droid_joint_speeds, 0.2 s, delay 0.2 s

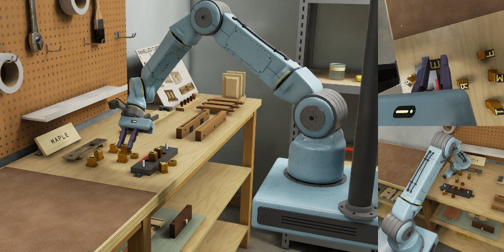R joints 13 51 8 92 30 65 32, 622 49 86, 1 69 -72, 100 -3 -1, 21. Torso joints 538. Base. Camera -49 1279 551, 33 -90 -28, -94 -35 1

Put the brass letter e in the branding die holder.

[0.18, 0.01, 0.00, 0.21, 0.01, -0.07, -0.24, 0.83, 0.000, 0.000, 0.000, 0.00]
